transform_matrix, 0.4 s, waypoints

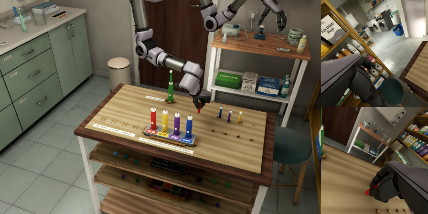R 408 -160 130, 1 7 -100, 5 100 7, 1, tips 15 38 124, 21 54 125, 5 54 126, -12 43 56, -28 40 51. L 520 279 461, 0 0 -100, -100 0 0, 96, tips 15 12 123, 26 -105 124, 5 -106 125, -16 -106 122, -40 -102 103. Base. Camera 1025 -1175 953, -54 62 -58, 75 66 0
right matrix: -0.999 0.047 0.012 0.408 0.048 0.996 0.071 -0.160 -0.009 0.072 -0.997 0.130; gripper: 0.001; thumb: 0.015 0.038 0.124; index: 0.021 0.054 0.125; middle: 0.005 0.054 0.126; ring: -0.012 0.043 0.056; little: -0.028 0.040 0.051
left matrix: 0.000 -1.000 0.000 0.520 -1.000 0.000 0.000 0.279 0.000 0.000 -1.000 0.461; gripper: 0.096; thumb: 0.015 0.012 0.123; index: 0.026 -0.105 0.124; middle: 0.005 -0.106 0.125; ring: -0.016 -0.106 0.122; little: -0.040 -0.102 0.103
base: 0.000 0.000 0.000

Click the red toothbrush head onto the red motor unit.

right matrix: -0.999 -0.031 0.022 0.360 -0.029 0.996 0.083 -0.232 -0.025 0.082 -0.996 0.169; gripper: 0.000; thumb: 0.018 0.067 0.111; index: 0.020 0.037 0.118; middle: 0.005 0.038 0.117; ring: -0.012 0.042 0.056; little: -0.027 0.040 0.051
left matrix: 0.000 -1.000 0.000 0.520 -1.000 0.000 0.000 0.278 0.000 0.000 -1.000 0.461
